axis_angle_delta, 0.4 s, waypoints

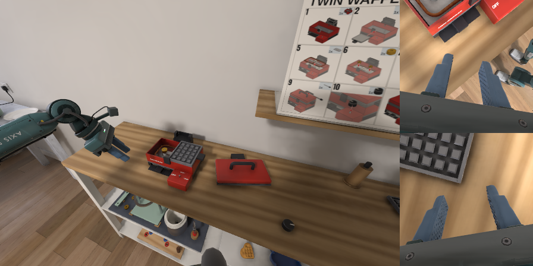R 349 -609 65, 5 -42 -91, -97 -25 6, 52. L 484 296 157, 19 -45 -87, -92 -39 0, 36. Base. Head 4 36. Camera 117 7 523, 81 6 -58, 7 -100 0

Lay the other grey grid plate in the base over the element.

right position: 1.4 -8.8 -1.9; rotation: -0.31 -0.11 -0.94 18.5
left position: 0.0 0.0 0.0
base: 0.0 0.0 0.0
head: 0.0 0.2
